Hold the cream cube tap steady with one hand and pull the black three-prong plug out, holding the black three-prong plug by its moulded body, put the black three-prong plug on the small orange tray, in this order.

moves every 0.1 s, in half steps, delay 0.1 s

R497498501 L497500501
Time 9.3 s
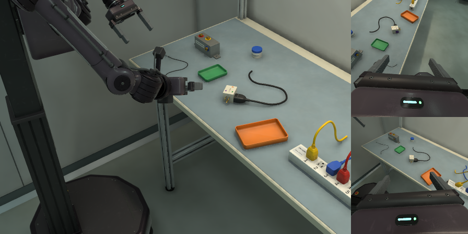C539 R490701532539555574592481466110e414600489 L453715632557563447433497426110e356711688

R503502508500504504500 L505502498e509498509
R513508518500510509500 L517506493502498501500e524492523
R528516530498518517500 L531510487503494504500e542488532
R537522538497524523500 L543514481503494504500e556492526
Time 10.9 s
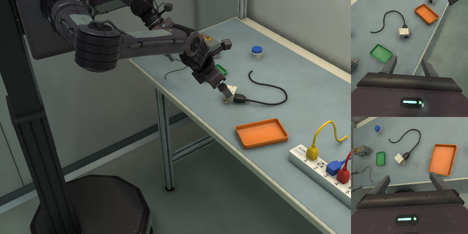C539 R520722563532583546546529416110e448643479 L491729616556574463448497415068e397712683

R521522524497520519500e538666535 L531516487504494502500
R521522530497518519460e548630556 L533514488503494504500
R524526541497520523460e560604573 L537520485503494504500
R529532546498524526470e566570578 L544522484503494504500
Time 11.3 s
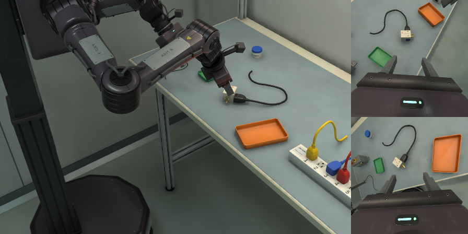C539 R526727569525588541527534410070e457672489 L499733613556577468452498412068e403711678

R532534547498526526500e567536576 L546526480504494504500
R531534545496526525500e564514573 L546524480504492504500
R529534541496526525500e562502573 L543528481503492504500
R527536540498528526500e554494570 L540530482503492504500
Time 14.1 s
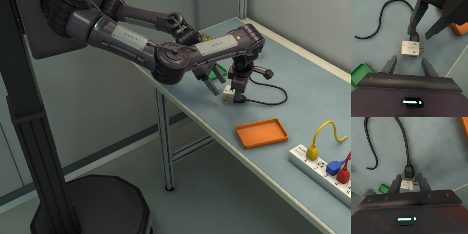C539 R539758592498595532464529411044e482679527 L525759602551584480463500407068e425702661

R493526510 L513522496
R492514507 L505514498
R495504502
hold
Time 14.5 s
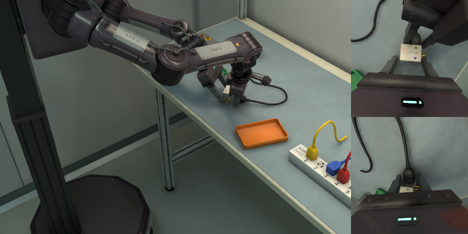C539 R538763594498595532464529411044e481680529 L528764601551583480464500407068e426701659

R497500501500500500460 L496498503500500500460
R497500501500500500460 L497498501500500500460
R497500501500500500460 L497498501500500500460
hold
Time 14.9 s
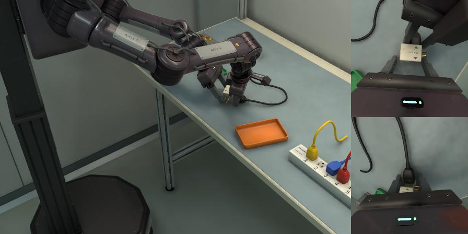C539 R538763594498595532464529411037e481680529 L528763601551583480463500407061e426701659

R497498501500500500467 L497498501500500500460
L496498503501498498490
L496498503501498498490
R496498500 L496498503500500500490
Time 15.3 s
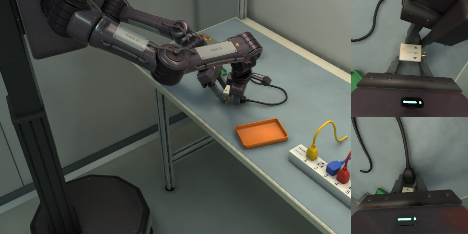C539 R538763594498595532464529411032e481680529 L528763601552583480464500407050e426701659

hold
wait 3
R506498496499500497500 L492498503
R515498492498502495500 L488500505501500503500
R524498488 L487500504
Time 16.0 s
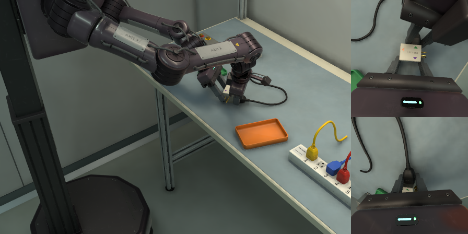C539 R538763594498595532464529411032e482680530 L528763601552583480464500407049e426701659

R532496485497506492500 L484500505502500505500
R536496482
R534496481496506489500
R519496489 L484500505502502505500
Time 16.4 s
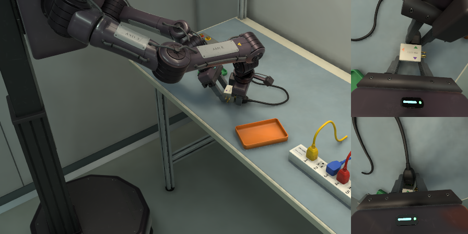C539 R543763592501595531463529412032e482679530 L528763601550584481464500407049e426701659

R505496498
R504498500
R504498500
R503496499499502497500
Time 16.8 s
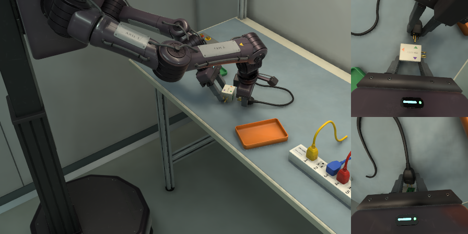C539 R545763591502595531463530412032e483678532 L527763601549585481464500407049e426701659

R504496497
R502498496
R503498499
R503498499
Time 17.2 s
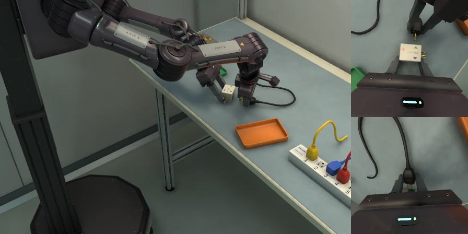C539 R547763591503595530463530412032e483678532 L527763601549585481464500407049e426701659

R503496499
L495500502
hold
hold
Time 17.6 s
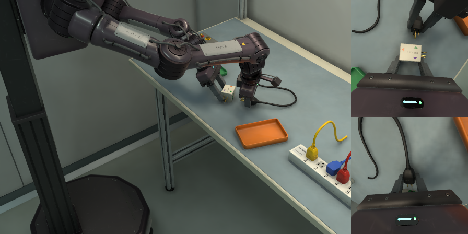C539 R548763590504595530463530412032e483678533 L527763601549585481464500407049e426701659

L497500501
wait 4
R496474491499498502500 L497498501499500497519
R496448480497496501500 L498496499496500494500
R498440459496496503500 L498496499498500495500
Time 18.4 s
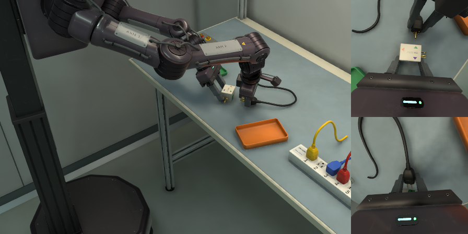C539 R548759589503595530464529411032e484676530 L527763602550584481464500407049e425701660

R497448438498496504500 L498494499
R500458424498494504500
R500472420497494505500 L495494502
R501486418497494505500 L483476507
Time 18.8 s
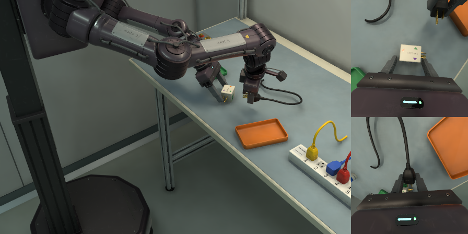C539 R548749575499596528467526410032e483671523 L527763601551583480464500407068e425702660

R502494416498494504500e504470484 L471452512e481514520
R499502417496494503500e506464487 L462428514e477518520
R499506417496496503500e508468497 L456412516e479514514
R499512430496496503500e509480509 L462414514e487508503
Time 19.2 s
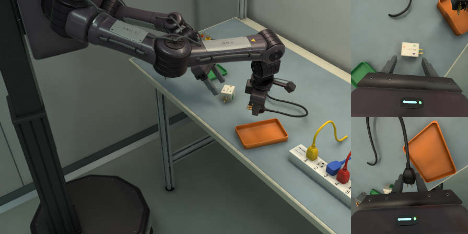C539 R549749557495596526470524408032e484664518 L521751604552583480464500407068e420705665

R500514446e509490518 L472430511e494506490
R498508472e507498517 L486458506e501502489
Re505502512
R495498502 L496498503500500500500
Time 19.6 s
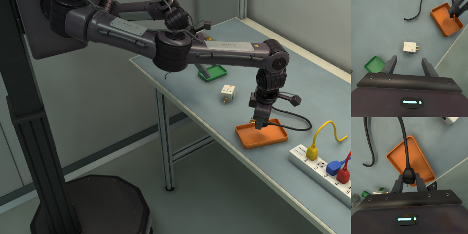C539 R550752547493596525471522407032e484663519 L516739605552583480464500407068e418706664

hold
hold
hold
hold
